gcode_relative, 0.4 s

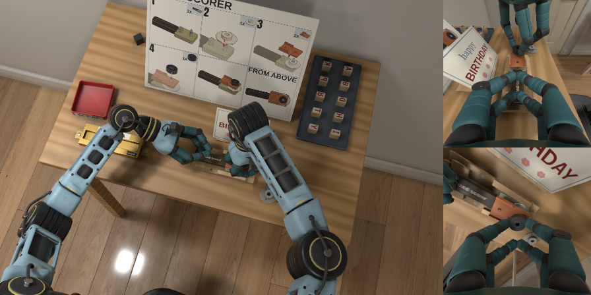R 539 -25 866, -11 -8 -99, 61 -80 0, 21, tips 18 -18 131, 19 19 131, -19 6 127, -19 -6 127. L 542 93 855, 9 -88 -47, -99 -10 0, 0, tips 19 5 131, 19 -8 131, -19 -7 131, -19 6 130. Base. Camera 177 -91 1964, 33 12 -94, 35 -94 0

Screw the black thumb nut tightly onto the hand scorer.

T1 G91 G1 X0.5 Y13.5 Z-0.1 A0.0 B0.0 C-48.8 S6.6
T2 G91 G1 X0.0 Y0.0 Z0.0 A0.0 B0.0 C0.0 S0.5
